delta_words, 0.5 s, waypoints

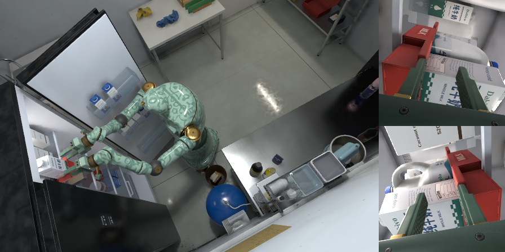R -847 1064 315, -85 2 -53, 2 100 1, 44. L -799 1064 220, -92 2 -40, -2 -100 0, 44. Base. Camera 2518, -15 91 38, 99 16 0

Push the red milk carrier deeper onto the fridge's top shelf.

R left 57 down 2 near 30 tipaway 0 close 1 L left 57 near 29 tipaway 0 close 1 B500500500
